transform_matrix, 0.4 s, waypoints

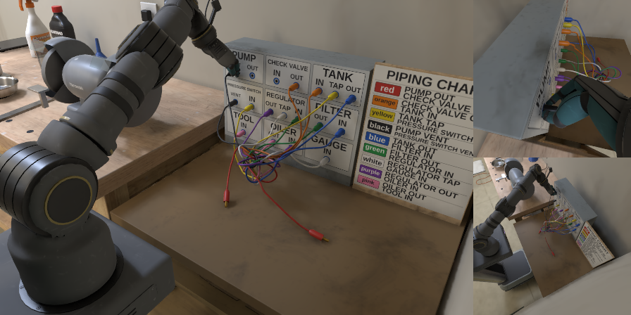R 667 144 237, 66 20 -73, -18 -90 -41, 4, tips 11 29 103, 13 52 107, 5 37 53. Base. Camera -120 -444 550, 69 51 -51, 59 -81 -1
matrix: 0.732 -0.177 0.658 0.667 -0.397 -0.896 0.200 0.144 0.554 -0.407 -0.726 0.237; gripper: 0.004; thumb: 0.011 0.029 0.103; index: 0.013 0.052 0.107; middle: 0.005 0.037 0.053
base: 0.000 0.000 0.000

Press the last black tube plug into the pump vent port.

matrix: 0.731 -0.178 0.658 0.669 -0.397 -0.896 0.199 0.143 0.554 -0.407 -0.726 0.236; gripper: 0.023; thumb: 0.014 0.012 0.105; index: 0.013 0.063 0.104; middle: 0.005 0.036 0.056
